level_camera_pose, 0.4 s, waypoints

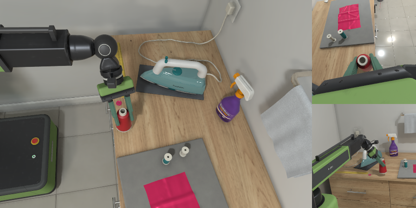R -44 714 330, 23 82 -53, -92 0 -40, 41. Camera 813, 8 87 48, 100 -10 0
R489679333523582447408500460041

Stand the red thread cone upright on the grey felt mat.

R504677307525582448410500457031
